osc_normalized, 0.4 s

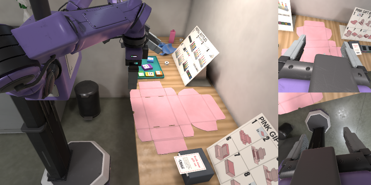R 376 -198 1251, 0 0 -100, 0 -100 0, 94. L 504 50 1242, 84 -16 -51, -13 -99 11, 94. Base. Camera 341 -711 1632, 10 74 -66, 100 -6 7

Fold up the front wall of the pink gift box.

[0.000, 0.000, 0.000, 0.000, 0.000, 0.000, -1.00, -0.375, -0.471, -0.277, 0.060, -0.093, -0.814, -1.00, 0.000, 0.000, 0.000]
